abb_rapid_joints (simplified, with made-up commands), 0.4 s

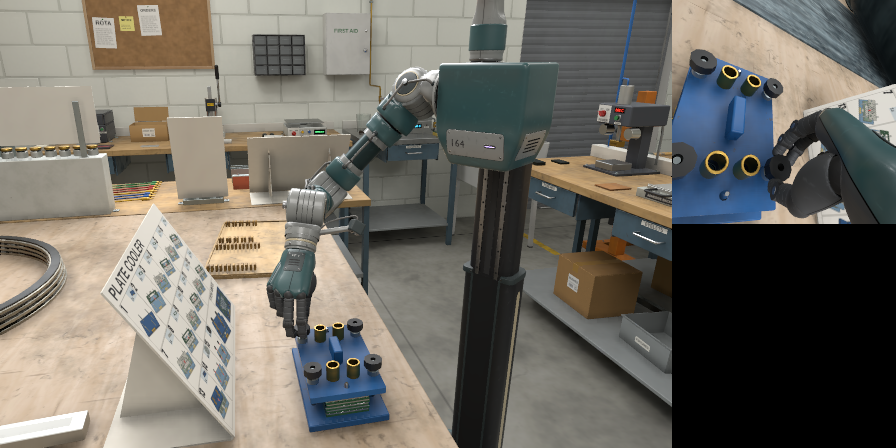R joints 30 31 -41 103 36 -66 12, 544 -59 88, 1 1 -100, 85 53 1, 21, tips 14 31 123, 25 68 125, 6 66 125, -10 40 59, -21 40 54. Torso joints 873. Base. Camera 1042 529 545, -67 -67 -32, -71 71 0
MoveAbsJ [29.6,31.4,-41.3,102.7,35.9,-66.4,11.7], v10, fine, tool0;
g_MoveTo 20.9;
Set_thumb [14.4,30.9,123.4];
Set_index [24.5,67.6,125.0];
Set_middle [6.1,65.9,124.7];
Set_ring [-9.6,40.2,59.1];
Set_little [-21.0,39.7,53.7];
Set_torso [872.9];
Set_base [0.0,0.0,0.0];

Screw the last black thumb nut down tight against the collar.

MoveAbsJ [25.0,21.3,-39.3,106.0,6.5,-83.7,45.1], v150, fine, tool0;
g_MoveTo 22.0;
Set_thumb [14.3,29.7,123.5];
Set_index [24.4,68.9,125.0];
Set_middle [6.2,67.1,124.7];
Set_ring [-9.6,40.2,59.8];
Set_little [-21.1,39.7,54.3];
